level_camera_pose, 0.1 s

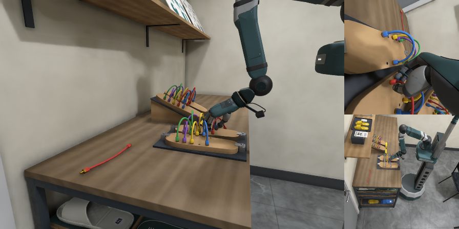R 168 251 785, -16 87 46, -98 -9 -17, 12, tips 15 34 124, 24 61 125, 7 61 126. Base. Camera 307, 0 25 97, 100 -1 0
R542563446484587546402491483012t500500500i500500500m500500500 B500500500

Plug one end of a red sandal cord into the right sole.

R542564446484587546402491483005t500503500i500496500m500494499
